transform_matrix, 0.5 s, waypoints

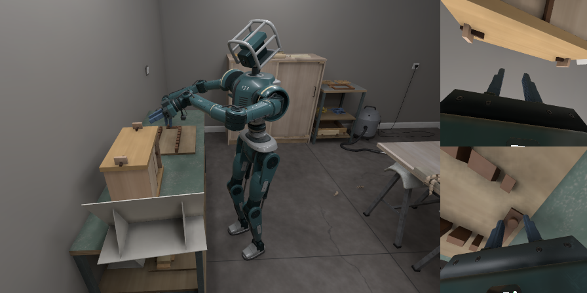R 423 -621 46, 1 -1 -100, 44 -90 1, 40. L 624 59 392, 90 -11 -42, 12 99 0, 38. Base. Camera 749 1173 840, -35 -80 -49, -92 40 0
right matrix: 0.897 0.442 0.007 0.423 0.442 -0.897 -0.006 -0.621 0.003 0.008 -1.000 0.046; gripper: 0.040
left matrix: -0.418 0.122 0.900 0.624 0.053 0.993 -0.110 0.059 -0.907 0.002 -0.421 0.392; gripper: 0.038
base: 0.000 0.000 0.000

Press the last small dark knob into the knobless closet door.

right matrix: 0.897 0.442 0.007 0.423 0.442 -0.897 -0.006 -0.621 0.003 0.009 -1.000 0.046; gripper: 0.000
